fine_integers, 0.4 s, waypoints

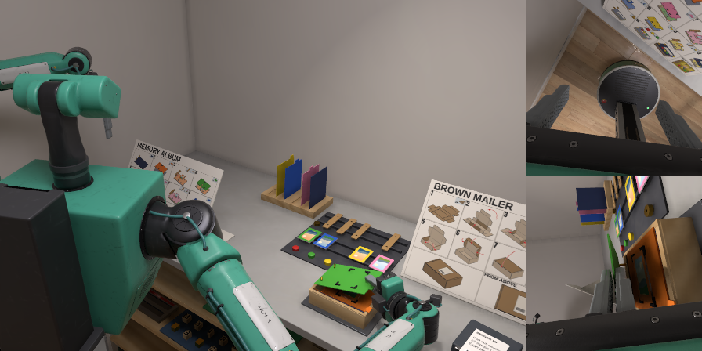R 299 -633 108, 83 51 -21, -11 -23 -97, 5. L 454 211 394, 0 0 -100, 0 -100 0, 110. Base. Camera -703 -574 893, 87 20 -44, 22 -98 0
29867,-63280,10838,-16843,7941,-8241,521,45358,21117,39424,-31412,-8,35,11000,0,0,0

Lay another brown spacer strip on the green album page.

29855,-63345,9653,-16955,7954,-8248,4221,45345,21147,39427,-31421,-8,20,11000,-11,37,-1
